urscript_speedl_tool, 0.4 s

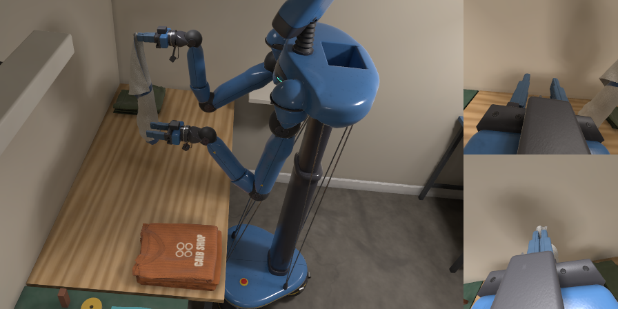R -308 760 1558, -99 10 9, 9 0 100, 5. L -221 985 1227, -99 7 14, 14 -2 99, 44. Base. Camera 1479, 7 66 75, 100 -10 0

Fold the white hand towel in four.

speedl(in_tool([-0.003, -0.112, 0.037, -0.13, -0.01, 0.01]), a=5) # right
rq_move(237) # right
speedl(in_tool([-0.053, 0.076, 0.007, -0.13, 0.24, 0.00]), a=5) # left
rq_move(136) # left
set_base([0.000, 0.000, 0.000])
